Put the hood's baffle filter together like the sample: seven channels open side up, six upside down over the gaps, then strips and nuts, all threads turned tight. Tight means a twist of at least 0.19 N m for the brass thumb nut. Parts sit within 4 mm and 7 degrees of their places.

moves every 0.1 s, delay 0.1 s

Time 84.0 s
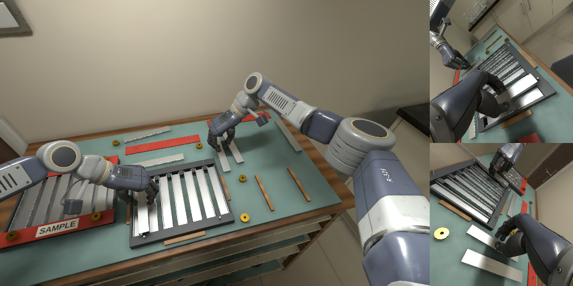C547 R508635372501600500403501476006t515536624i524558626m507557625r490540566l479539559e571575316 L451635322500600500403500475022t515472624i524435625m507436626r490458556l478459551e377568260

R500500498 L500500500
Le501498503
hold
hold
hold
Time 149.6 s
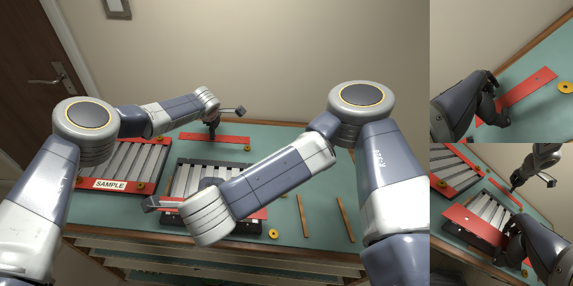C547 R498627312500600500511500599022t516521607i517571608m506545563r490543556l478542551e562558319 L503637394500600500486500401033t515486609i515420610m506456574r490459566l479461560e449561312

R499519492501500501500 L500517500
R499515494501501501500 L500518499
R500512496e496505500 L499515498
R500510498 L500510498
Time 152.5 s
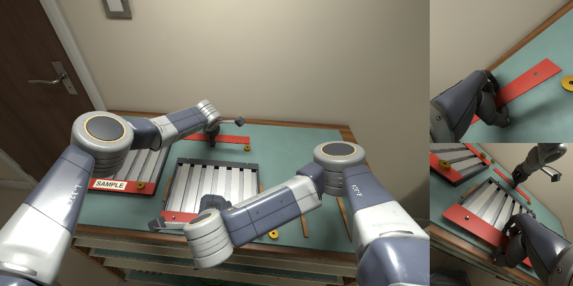C547 R497642309498600500511500599022t516521607i517571608m506545563r490543556l478542551e565589314 L503648395500600500489500401030t516484608i516422609m506456574r490460566l479461560e452568312

R500499498t500497500i500503500 Lt500495499i500503499
Rt499496500i500504500 Lt500496500i500505500
Rt499493502i499509501m500499505r500498504l500499504 Li501505500
Rt499495502i498507502m500498507l500499503 Lt501498500i501505500
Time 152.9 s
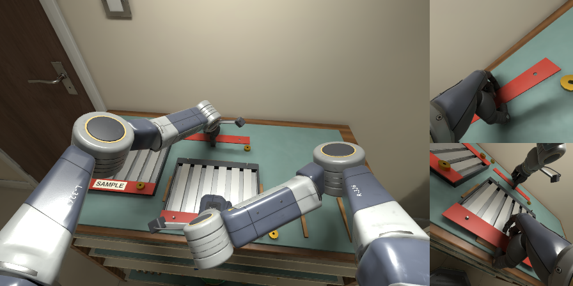C547 R497642309498600501511500599027t516517607i517574609m506545563r490543556l478542551e565589313 L503648395500600500489500401022t516478606i516427608m506456574r490459566l479461560e452569312

Ri499504501m500498507r500498507l501498506 Lt500502500i500501500
Rm500500506r500500504 Lt500499500i500503499m500500499r500500499l500500499
Rm500500504r500500504l500500503 Lt500496499i501505498m500500497r500500497l501500497
Rm500500503l500500502 Lt500494498i501506497
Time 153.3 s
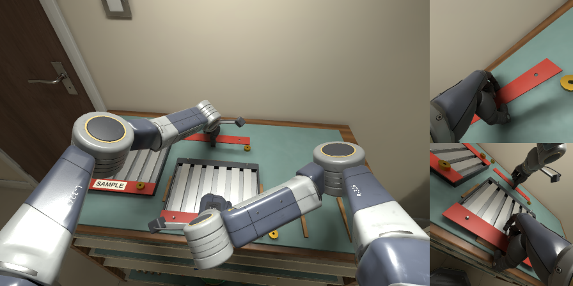C547 R497642309498600501511500599033t515513609i515580610m506543572r490541563l479539557e565589313 L503648395500600500489500401022t516479607i517429608m506456573r490460566l479461559e452569312

R500498499r500500502e501496502 Li501506498m500500497r500500497l501499497
R500496499 Lt501492498i501508498m500500497r500500497l501500497
R499492499r500499501 Lm500500497l500500498
R500486499500499500500r500499501 Lm500500497r499500497l500500498
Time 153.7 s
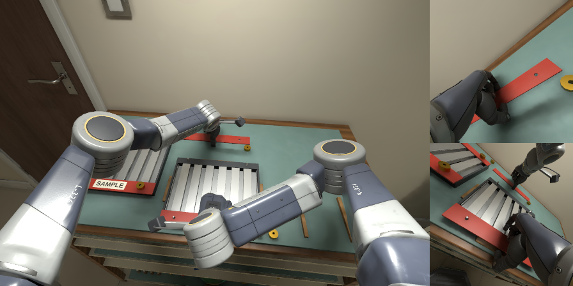C547 R497641309498600500511500599033t515513609i515580610m506543574r490541565l478539559e565588314 L503648395500600500489500401022t517479607i517429608m506456569r491460562l480461555e452568312

R502477499500497500500 Lm500500497l500500498
R504471499500493500500e512491501 L500498499m500500497r500499497l500499498
R508471498500486500500e523486499 L500496499
R514478497500479500500e538481494 L500492498t500492497m500500497r500499498l500499499
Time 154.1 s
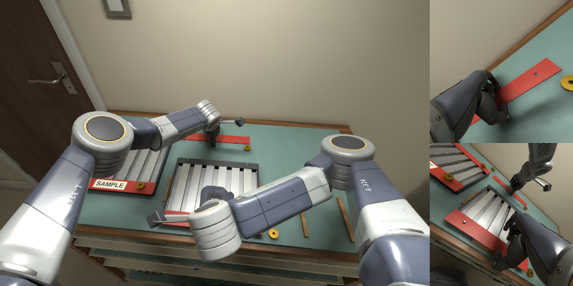C547 R499630309498600500503500600033t515513609i515580610m506543574r490540566l478539559e567585315 L503648395500600500489500401022t517479607i517429608m506456565r490459558l479460553e452568312

R518487496500472500500e555477486 L500490498
R521494495500467500500e568479473 L500489498
R523498494500465500500e573477461 L500489498m500499499r500499499l500499499
R523500494500464500500e568472452 L500489499
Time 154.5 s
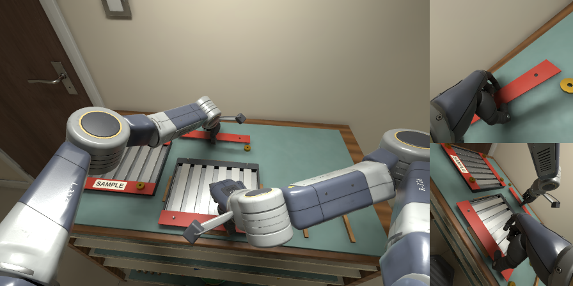C547 R507626307499600499460500592033t515513609i515580610m506543574r490540566l478539559e589576308 L503644395500600500489500401021t517479607i517429608m506456563r490459557l478459552e451566312

R523500495500464500500 L499490499
R521499495500465500500 L499489497r499499499
R518499496500470500500 L499487494
R515500497500474500500 L498485492
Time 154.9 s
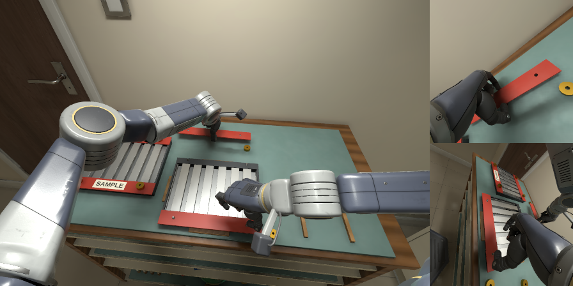C547 R516626305500600499419500559033t515513609i515580610m506543574r490540566l478539559e613561288 L503640394500600500489500401022t517479607i517429608m506455562r490457556l478458551e449564312

R514500498500475500500 L499483489
R514500499500476500500e508489483 L500482482e490477500
R514499498500477501500e512521482 L501481476e489473497
R515499496500474500500e513543483 L502480468e487472496
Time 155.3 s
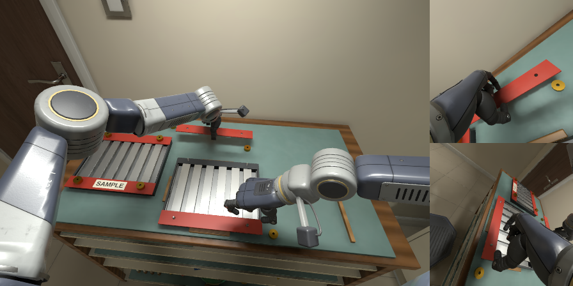C547 R524626305500600499404501526033t515513609i515580610m506543574r490540566l478539559e618549278 L504633389500600500489500401022t517479607i517429608m506455562r490457556l478458551e446556312

R519500495500469500500e508542488 L503480455e484469493
R521500494500465500500e502529496 L502483449e485468491
R521499494500463500500e498516505 L501489454
R520499495500465500500e495509511 L501494466e490491496
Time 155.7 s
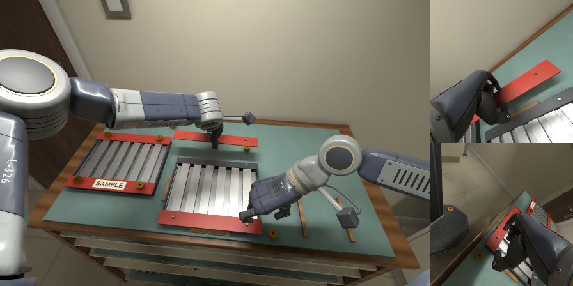C547 R532625303500600499402499480033t515513609i515580610m506543574r490540566l478539559e622564272 L505625370500600501489501401022t517479607i517429608m506455562r490457556l478458551e438542309

R517500496500469500500e494505513 L501498480e492503500
R513500497501476499500 L500501490e495507502
R509500498501484499500 L500505495
R505499498500491499500 L500505498
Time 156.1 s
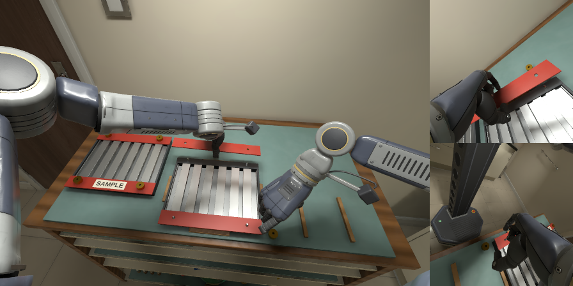C547 R539625301499600500419499442033t515513609i515580610m506543574r490540566l478539559e621567275 L505625362500600500489500401022t517479607i517429608m506455562r490457556l478458551e435540308

R502500498
hold
hold
hold
hold
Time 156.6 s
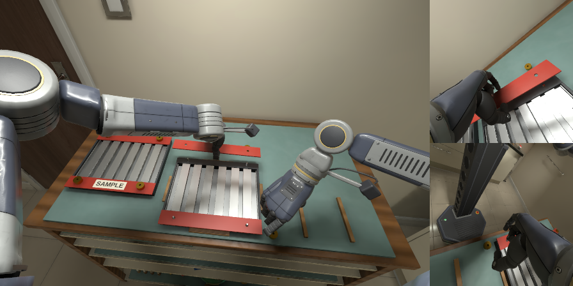C547 R540626301500600500422500438033t515513609i515580610m506543574r490540566l478539559e620567276 L505626362500600500489500401022t517479607i517429608m506455562r490457556l478458551e435541309

hold
L498499498
hold
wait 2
L499509496500500498500
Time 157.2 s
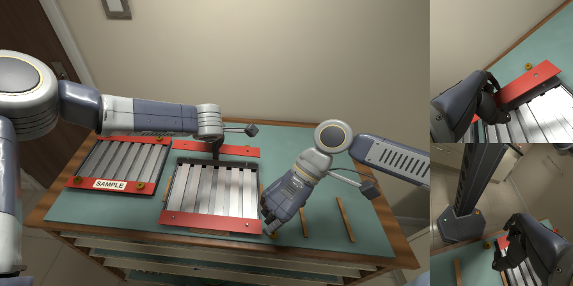C547 R540626301500600500421500438033t515513609i515580610m506543574r490540566l478539559e620567276 L505626362500600500489500401022t517479607i517429608m506455562r490457556l478458551e435541308

L499518494500500497500
L499519494500500497500
L498516495500500497500e500509502
L498513497
